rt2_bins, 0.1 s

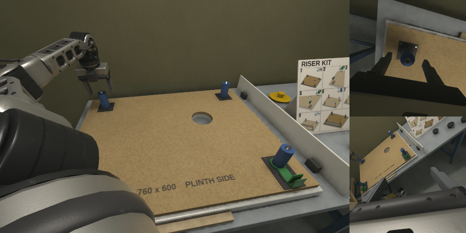R 296 -258 1137, 52 62 -58, 63 -74 -22, 110. L 247 745 890, 7 13 -99, 86 -51 0, 76. Base. Head 50 38. Camera 95 66 1233, 51 60 -62, 77 -64 0

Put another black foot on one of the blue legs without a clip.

0 128 128 128 128 128 128 0 131 125 142 128 128 126 78 128 128 128 128 128
